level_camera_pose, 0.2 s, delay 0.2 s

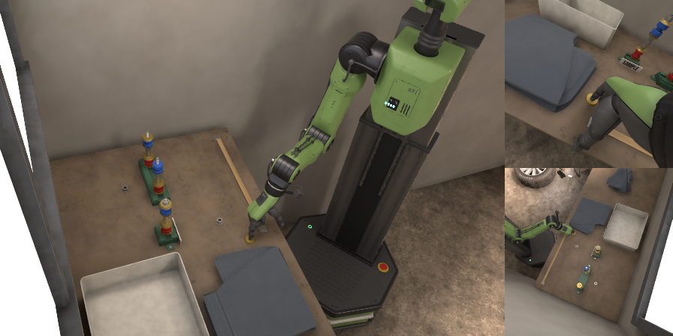R 186 1280 936, 28 95 -10, -89 22 -39, 62, tips 15 -6 124, 15 99 125, 6 44 74, -10 40 66. Base. Camera 2109, 8 73 68, 99 -11 0
R547820484528595490411522461062t500500500i500500500m500500500r500500500 B500500500

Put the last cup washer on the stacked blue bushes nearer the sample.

R558820487530595494418522448062
